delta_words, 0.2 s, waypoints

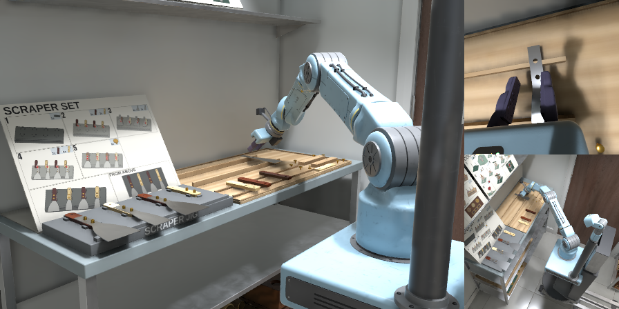R 89 299 1595, -54 71 45, 64 0 77, 32. Base. Camera 363, 0 20 98, 100 0 0

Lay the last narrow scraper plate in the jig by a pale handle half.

R right 1 down 19 tipaway 0 open 1
